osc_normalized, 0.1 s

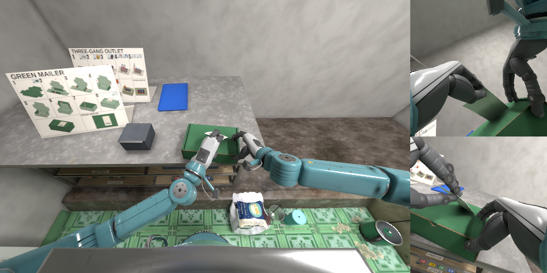R 455 -118 930, 29 47 -83, 96 -11 27, 69, tips 15 5 124, 21 89 125, 4 89 125. L 449 -54 999, 80 -42 -42, -37 19 -91, 0, tips 15 -40 124, 20 -51 126, 5 -51 125. Base. Head 0 50. Camera 133 0 1392, 64 0 -77, 0 -100 0

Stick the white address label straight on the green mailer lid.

[0.000, 0.000, 0.000, 0.000, 0.000, 0.000, -0.41, 0.000, 0.000, 0.000, 0.000, 0.000, 0.000, 0.000, 0.000, 0.000, 0.000, 0.000, 0.000, 0.000, 0.000, 0.000, 1.00, 0.000, 0.000, 0.000, 0.000, 0.000, 0.000, 0.000, 0.000, 0.000, 0.000, 0.000, 0.000, 0.000, 0.000]
